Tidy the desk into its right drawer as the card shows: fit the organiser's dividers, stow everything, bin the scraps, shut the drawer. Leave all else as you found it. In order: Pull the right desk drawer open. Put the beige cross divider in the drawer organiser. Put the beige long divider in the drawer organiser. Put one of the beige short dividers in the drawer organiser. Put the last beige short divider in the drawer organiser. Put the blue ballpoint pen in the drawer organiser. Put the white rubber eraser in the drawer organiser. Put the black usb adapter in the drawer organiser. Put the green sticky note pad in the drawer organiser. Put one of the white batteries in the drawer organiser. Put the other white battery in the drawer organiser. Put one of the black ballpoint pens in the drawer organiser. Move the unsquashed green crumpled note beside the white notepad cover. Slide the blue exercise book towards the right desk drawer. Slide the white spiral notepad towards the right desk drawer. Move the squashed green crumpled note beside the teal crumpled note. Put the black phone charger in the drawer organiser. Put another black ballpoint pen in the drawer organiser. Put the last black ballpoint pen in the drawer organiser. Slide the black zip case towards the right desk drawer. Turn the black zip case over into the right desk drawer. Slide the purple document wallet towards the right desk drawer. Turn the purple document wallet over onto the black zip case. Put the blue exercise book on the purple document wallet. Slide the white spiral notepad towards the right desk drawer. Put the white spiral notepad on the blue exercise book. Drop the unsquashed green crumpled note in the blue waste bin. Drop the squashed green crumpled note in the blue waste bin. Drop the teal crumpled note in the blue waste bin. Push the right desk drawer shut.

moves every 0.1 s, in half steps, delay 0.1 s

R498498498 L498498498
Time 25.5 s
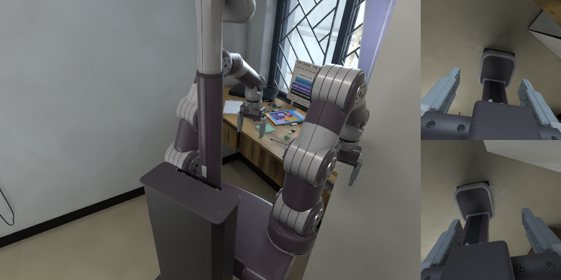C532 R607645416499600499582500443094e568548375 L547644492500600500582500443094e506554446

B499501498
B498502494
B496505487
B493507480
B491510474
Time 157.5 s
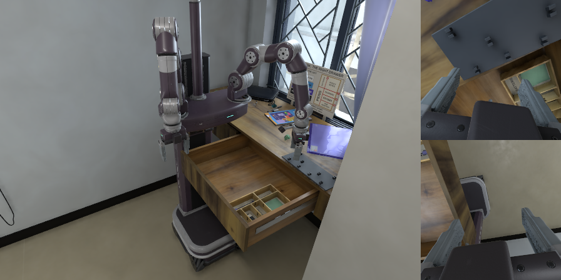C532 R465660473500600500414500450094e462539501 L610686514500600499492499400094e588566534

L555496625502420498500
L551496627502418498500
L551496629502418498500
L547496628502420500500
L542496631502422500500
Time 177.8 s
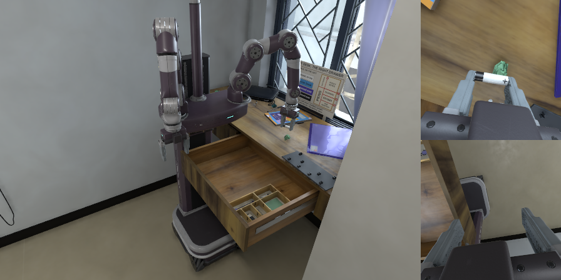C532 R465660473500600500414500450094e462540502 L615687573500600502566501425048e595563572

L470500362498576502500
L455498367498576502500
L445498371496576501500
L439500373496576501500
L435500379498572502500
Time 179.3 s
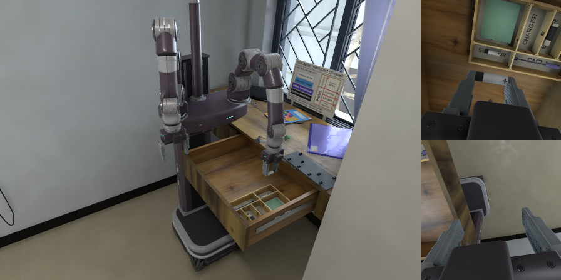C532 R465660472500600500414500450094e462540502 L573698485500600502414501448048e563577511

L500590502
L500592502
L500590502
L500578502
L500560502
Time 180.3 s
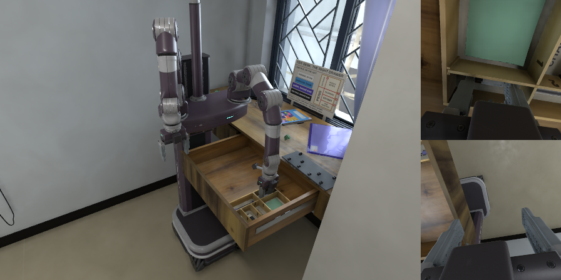C532 R465660472500600500414500450094e462540502 L573734485500600501414501449048e566610503

hold
hold
hold
L500500502500500500512
hold
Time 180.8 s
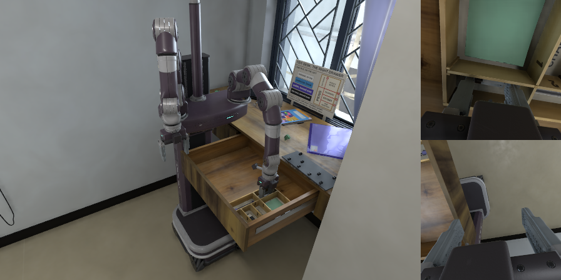C532 R465660472500600500414500450094e462540502 L573734485500600501414501449048e566610503

hold
hold
L500494502
L500462502
L500428500
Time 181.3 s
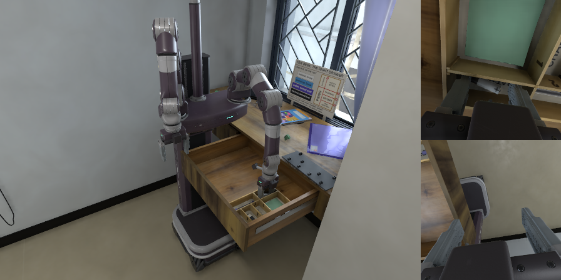C532 R465660472500600500414500450094e462540502 L573734485500600501414501449060e566610503

L500408500
L500406502
L500402500
L500400500
L502398502
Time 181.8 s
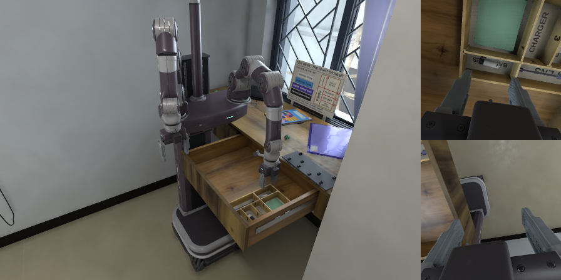C532 R465660473500600500414500450094e462540502 L573712485501600500414501449060e565589506

L506400510500498502500
L525416536500490502500
L547432564502482500500
L564460588502474500500
L576482608502468500534
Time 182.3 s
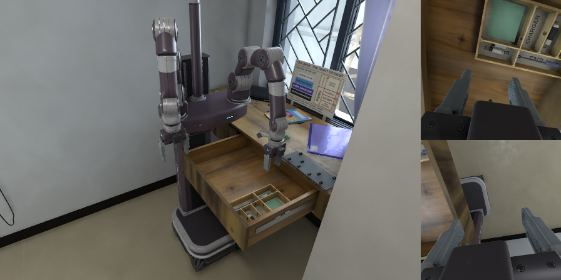C532 R465660472500600500414500450094e462540502 L578689491500600500417500444060e566568518

L579494614502464500500
L579496614502462498500
L576496616502462498500
L573496619502462498500
L571496621502460498500
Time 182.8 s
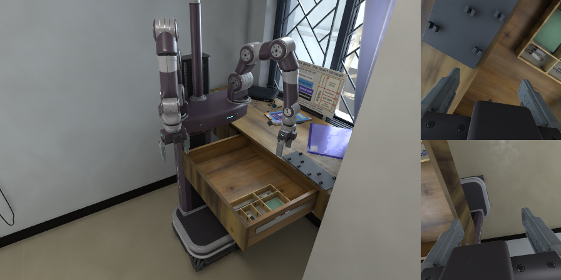C532 R465660473500600500414500450094e462540502 L598686520499600500439499421094e581563536

L565496621502460498500
L553496627502460498500
L541496635502458498500
L528496636502458498500
L517496639502460498500
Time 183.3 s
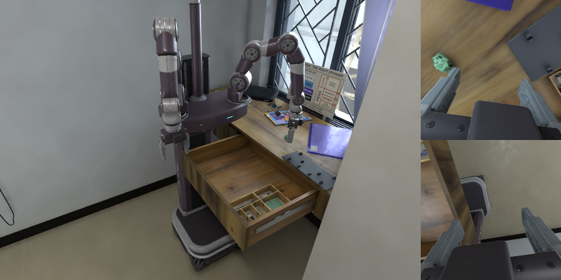C532 R465660473500600500414500450094e462540502 L614686552499600499471499404094e593562558

L503496640502460498500
L491496637504460499500
L477496636504458499500
L467496636504458499500
L467496634504462501500
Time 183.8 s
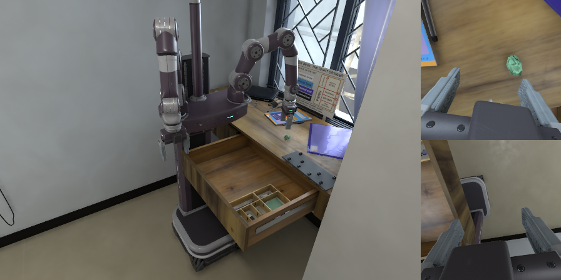C532 R465660473500600500414500450094e462540502 L614685588500600499508499400094e592562584

L475496638502466500500
L489496639502470500500
L501496640504474501500
L507498639504476501500
L510498638504478501500
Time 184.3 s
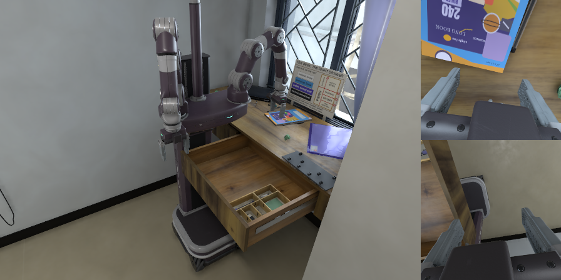C532 R465660473500600500414500450094e462540502 L610684624500600499536499407094e586564606

L512496638504478501500
L513496640504478501500
L511498640502478500500
L509498629502480498500
L506498583502488498500
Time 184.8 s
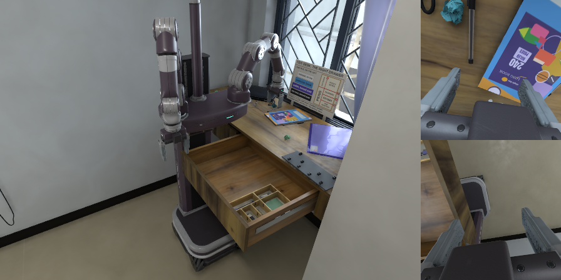C532 R465660473500600500414500450094e462540502 L613684660500600499554499416094e584576624

hold
L500496502
hold
hold
hold
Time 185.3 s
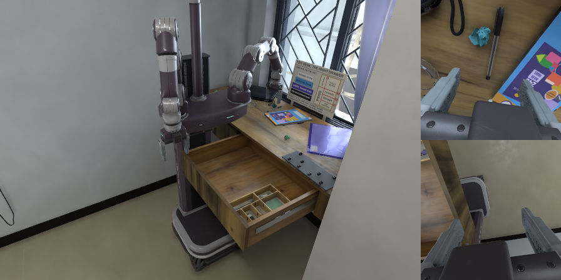C532 R465660473500600500414500450094e462540502 L614684671500600500558500419094e583581629

L500500500
L500500500
hold
hold
L500520498502500500460
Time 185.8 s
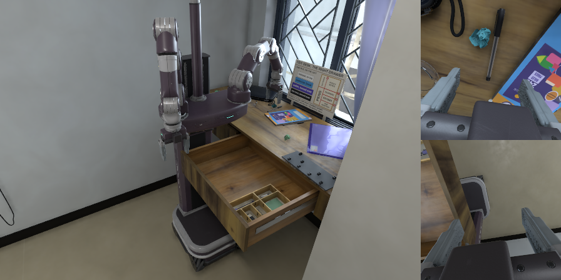C532 R465660473500600500414500450094e462540502 L614684671500600500558500419094e583581629

L502542498502500500460
L500534498500500500460
L500510500500500500467
hold
hold
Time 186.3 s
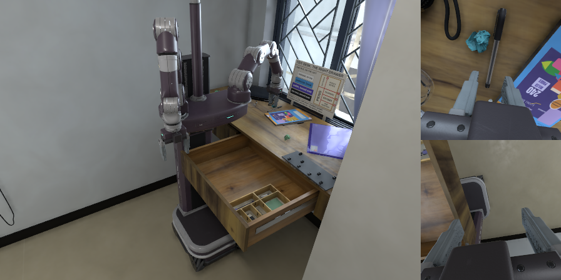C532 R465660473500600500414500450094e462540502 L615691671500600500558500419031e585586630

hold
hold
hold
L498520498
L498540498
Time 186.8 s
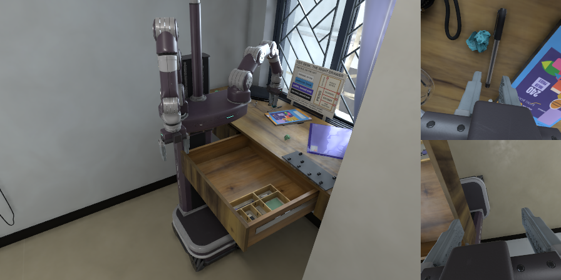C532 R465660473500600500414500450094e462540502 L614690671500600500558500419031e585586630

L498550498
L498548498
L498534498
L498516498
hold
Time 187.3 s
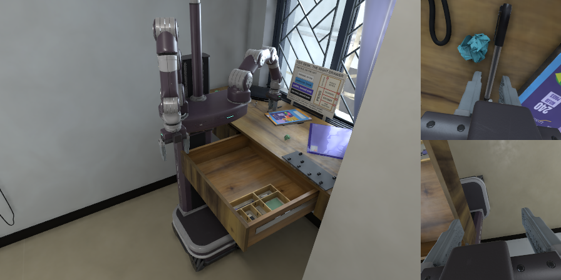C532 R465660473500600500414500450094e462540502 L614702671500600500558500419031e586594632

hold
hold
L500498498500500500469
hold
hold
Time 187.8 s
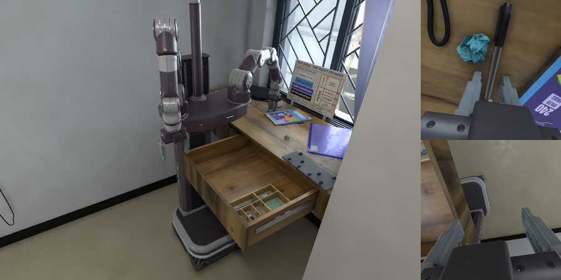C532 R465660473500600500414500450094e462540502 L614702671500600500558500419031e586595632

hold
hold
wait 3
L497496497
hold
hold
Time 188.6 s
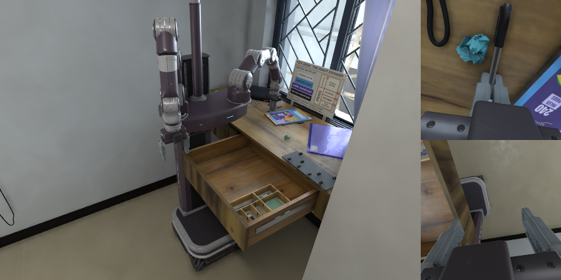C532 R465660473500600500414500450094e462540502 L614702671500600500558500419008e586595632

hold
hold
L500460498
L499426494
L500418471500508500500
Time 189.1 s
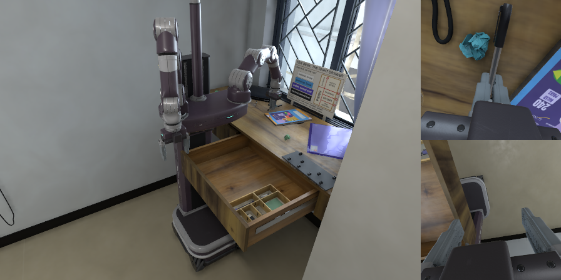C532 R465660473500600500414500450094e462540502 L614697671500600501558500419008e586592632

L499436440500518500500
L502462402500528500500
L504486374498536502500
L505496362498540502500
L505498360498540502500
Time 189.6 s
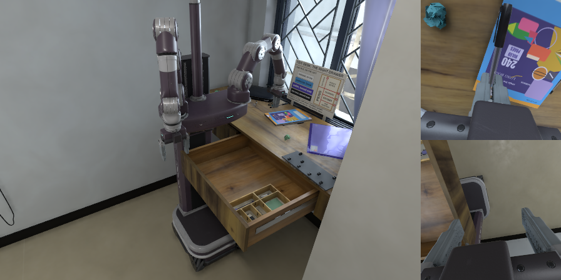C532 R465660473500600500414500450094e462540502 L615687649500600501539501408008e586575620

L503498359498540500500
L503498361498540500500
Re500500502 L505498360498544500500e527474426
L509498363498548502500
L515500362498554502500
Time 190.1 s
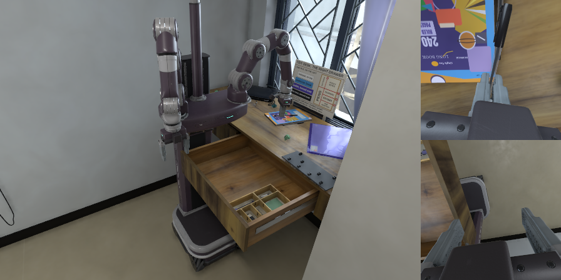C532 R465660473500600500414500450094e462540502 L617686613500600502501502400008e592566601

L519500363496556501500
L523498364496560499500
L523498364496562499500
L513498361498564500500
L503500363498564500500
